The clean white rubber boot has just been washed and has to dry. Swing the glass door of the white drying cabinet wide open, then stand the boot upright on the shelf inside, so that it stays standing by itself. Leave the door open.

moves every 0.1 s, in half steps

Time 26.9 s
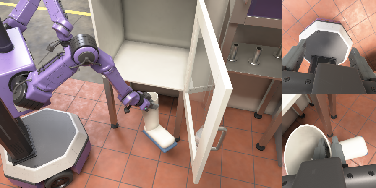C546 R514738461563570535550499413015e446624426 L407696493501600500548500412094e363624563

R469384530499454496500e469436391
R469378530500454494500e465448372
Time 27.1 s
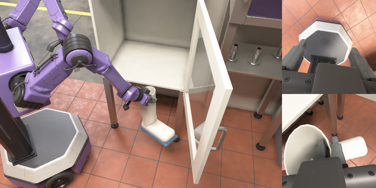C546 R510726464555570545564499423015e444618417 L407696494501600500548500412094e363624563

R468370532500454494500e461464356
R469364530500456494500e463488344
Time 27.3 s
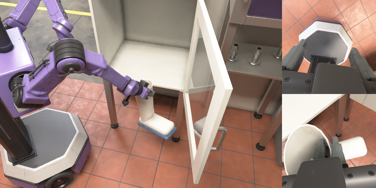C546 R507716467549571551573499432016e441614405 L407696494501600500548500412094e363624563

R471360530503458492500e468514342
R471360530504462493500e473536354
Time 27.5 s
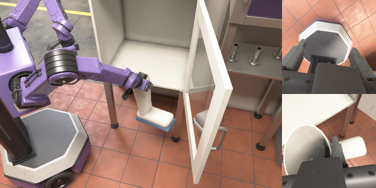C546 R504705469542571557581499442015e437613392 L407696493501600500548500412094e363624563

R474356527504466493500e478546375
R479350525503470492500e479540405
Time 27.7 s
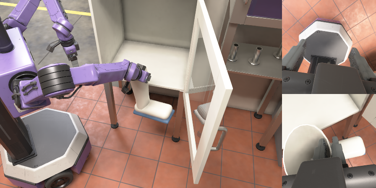C546 R502693471536571560586499449016e435617380 L407696493501600500548500412094e363624563

R481354525505474491500e483526437
R482358528506478494500e485514463
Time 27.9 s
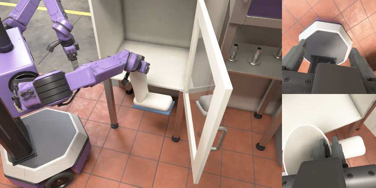C546 R500682473533571563590498456015e434620375 L407696494501600500548500412094e363624563

R484358528506482494500e486498485
R485360533504486495500e487486502
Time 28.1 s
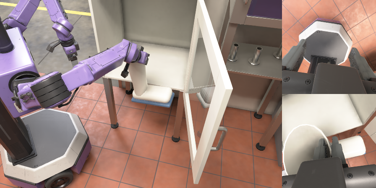C546 R499671475529570565592498460015e433620373 L407696493501600500548500412094e363624563

R490368543e489472522
R498386556e495466540
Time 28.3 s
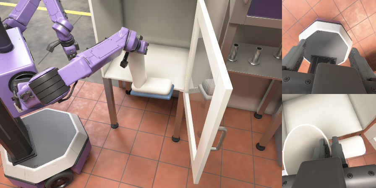C546 R498660479528570565593498462015e432618375 L407696493501600500548500412094e363624563

R511424580504500495500e509466568
R521464602501500496500e523472594
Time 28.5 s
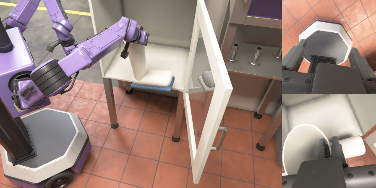C546 R499654486529570566593498462015e433615380 L407696493501600500548500412094e363624563

R527494621e534482614
R531506628497500497500e536492626
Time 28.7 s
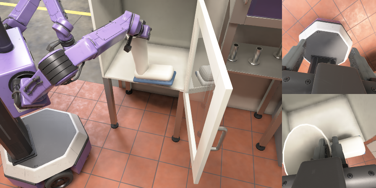C546 R502654496528570566593498462015e436613390 L407696494501600500548500412094e363624563

R530512630e534502632
R529514628496502499500e530514630
